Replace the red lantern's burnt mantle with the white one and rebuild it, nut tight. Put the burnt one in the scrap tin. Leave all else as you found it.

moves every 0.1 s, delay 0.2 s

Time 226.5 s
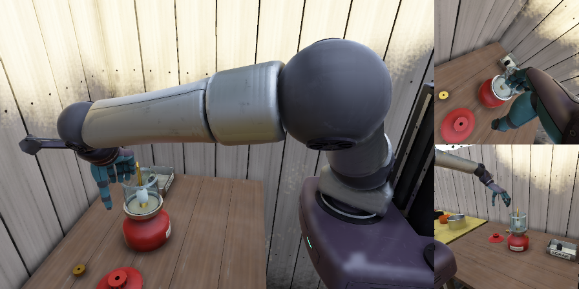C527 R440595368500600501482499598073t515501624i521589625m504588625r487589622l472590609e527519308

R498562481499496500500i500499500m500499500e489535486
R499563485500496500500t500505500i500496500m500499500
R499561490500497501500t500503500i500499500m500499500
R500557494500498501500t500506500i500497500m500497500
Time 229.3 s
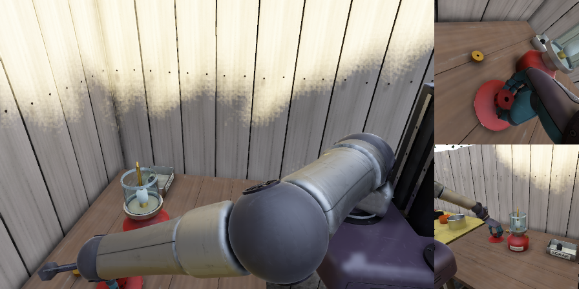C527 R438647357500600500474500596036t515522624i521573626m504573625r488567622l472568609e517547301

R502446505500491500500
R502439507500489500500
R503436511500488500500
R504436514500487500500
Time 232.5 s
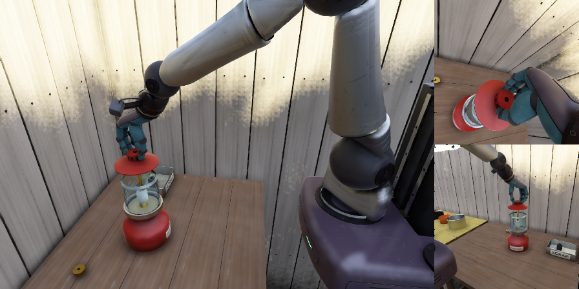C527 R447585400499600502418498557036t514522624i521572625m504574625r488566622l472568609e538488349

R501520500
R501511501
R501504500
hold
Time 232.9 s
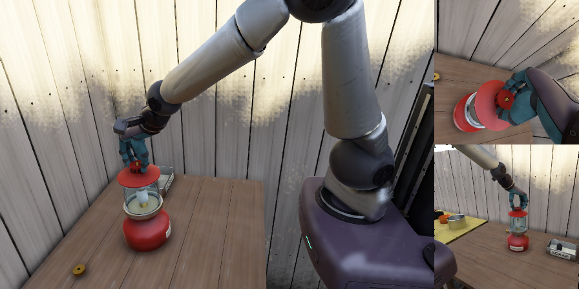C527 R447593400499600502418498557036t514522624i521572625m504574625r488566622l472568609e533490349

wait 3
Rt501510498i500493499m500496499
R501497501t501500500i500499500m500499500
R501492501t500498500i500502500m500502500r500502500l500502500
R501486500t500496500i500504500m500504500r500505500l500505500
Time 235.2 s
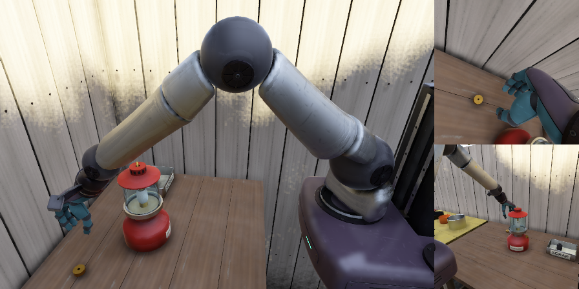C527 R413625370500600500405500532037t515521624i521573625m504573625r488574622l472576609e505516345

R493543494500495500500
R497531497
R500516500499498500500
R501507500
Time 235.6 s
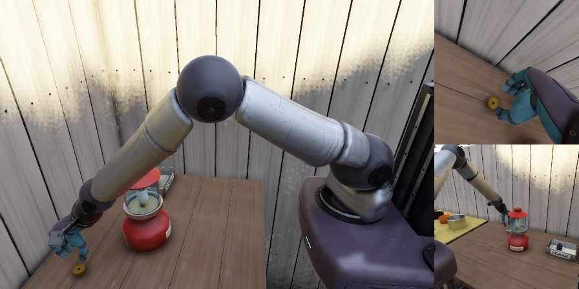C527 R409642367501600500403500526038t515521624i521573626m504573625r488574622l472576609e498526348

hold
hold
hold
R501504500
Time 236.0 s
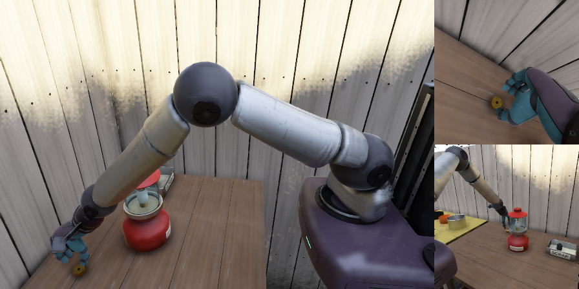C527 R409643367500600500403500525038t515521624i521573626m504573625r488574622l472576609e497527349

R502510500500499501500
R502517499500498501500
R501521500500498500500
R501519500500498500500
R501516501t500505500i500494500m500494500r500494500l500493500
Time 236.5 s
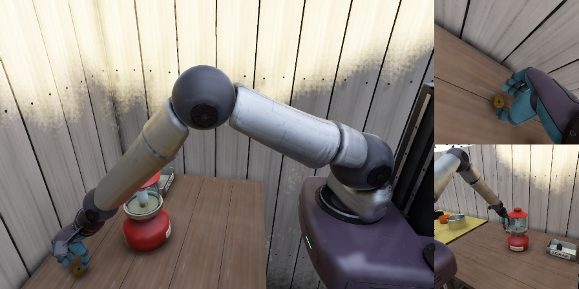C527 R409648366500600500403500524038t515521624i521573626m504573625r488574622l472576609e495530350

R501510501500501501500t500504500i500495500m500496500r500493500l500494500
R501506501500503500500t500509498i500495499m500497499r500494500l500494500
Rt500503500i500495500m500495500r500495500l500496500
Rt500503500i500495500r500494500l500495500
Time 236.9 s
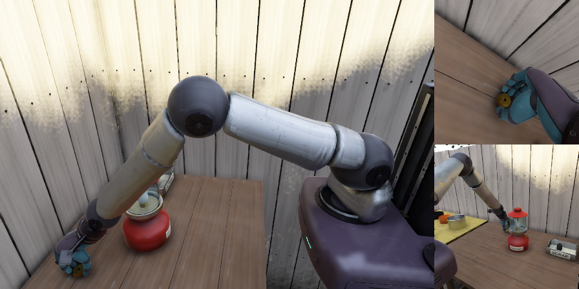C527 R409652366500600500403500524029t515524624i521569626m504569625r488568622l472570609e494534350

Rt500496501i500499500m500499500l500496500
Rt501510498i499497499m500499499r500498500
Rt502522493i499491497m500497498
Rt503529489i499486495m501493497
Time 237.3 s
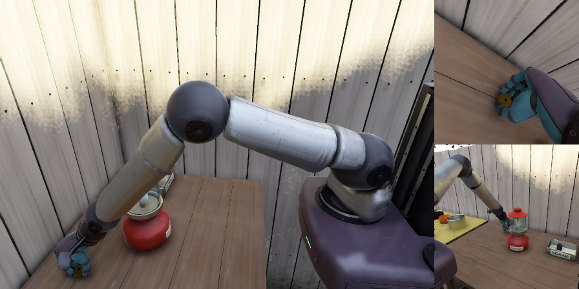C527 R409653366500600500403500525026t515525624i521566625m504567625r488562622l472565609e494534349

R501494501t501518494i500488496m501494497
R502486501t501516495i500486496m501491497r500498500l500498500
R503472503
R506457505
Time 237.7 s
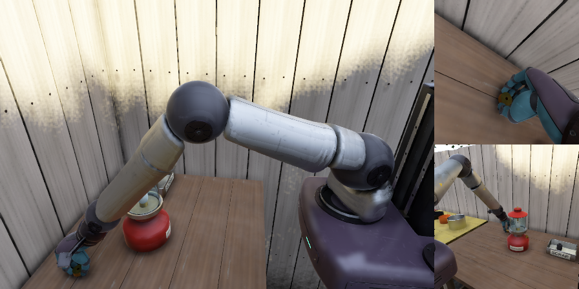C527 R409651366500600500403500525021t516530623i522566625m504568625r488562622l472564609e494533349

R510446509
R515440513t501519494
R519438517t502522492i498486495
R522439519t502525491i498484495m500491497
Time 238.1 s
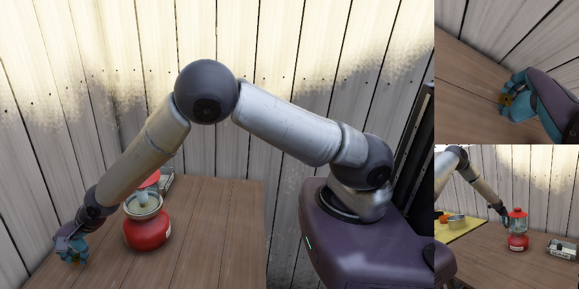C527 R411638368500600500403500525021t515529624i522565625m504567625r488561622l472562609e501520350

R524441521t503526490m500490497
R527442523i499483494
R528444525
R530445527e540465513
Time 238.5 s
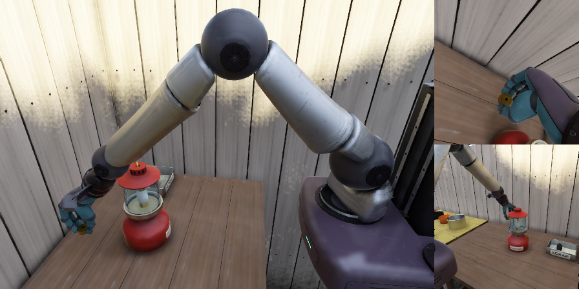C527 R419617375500600500403500525021t515530623i521565625m503567625r488561622l472562609e512504356

R532447528
R533448529
R535450530
R536452532
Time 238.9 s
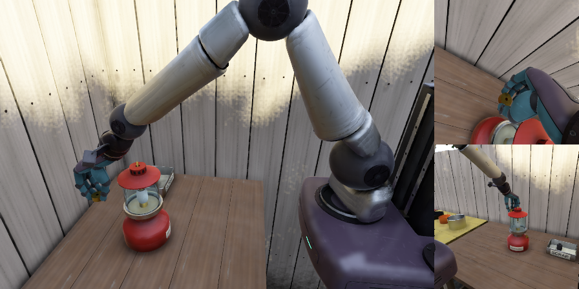C527 R429598384500600500403500525021t515530623i521565625m503567625r488561622l472562609e527492361

R536458532
R535467531
R529481525
R521496517t502525491m501490496
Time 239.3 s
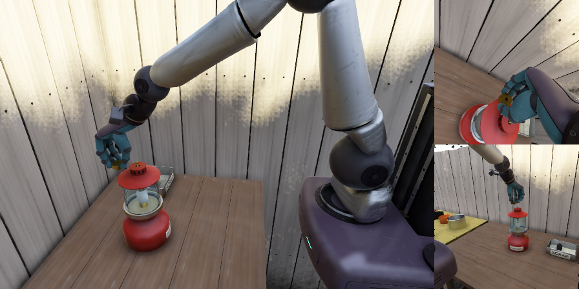C527 R442581396500600500403500525021t516530623i521565625m503567625r488561622l472562609e542485366

R512505509
hold
R503502502
hold
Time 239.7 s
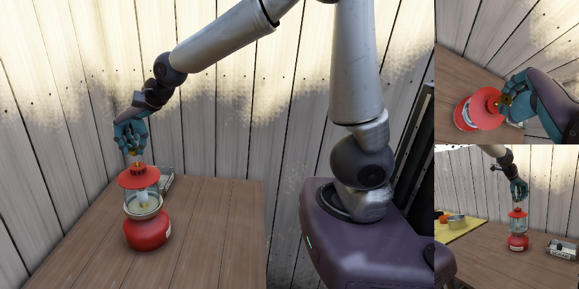C527 R447580400500600500403500525021t515530623i521565625m503566625r488561622l472562609e545484368

Rt500518494i500487496m501492497
Rt500517495i500488496
hold
hold
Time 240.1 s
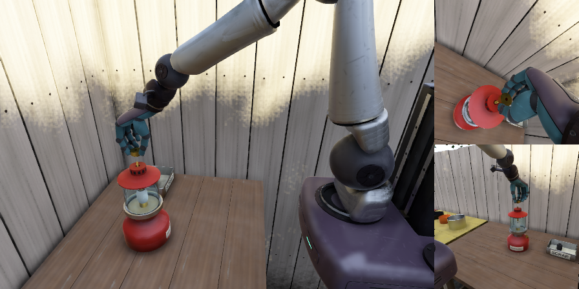C527 R447581401500600500403500525021t515529624i522565625m504566625r488561622l472562609e545483368

R501500500
R500500500
hold
Rt503519494i499490497m500493497
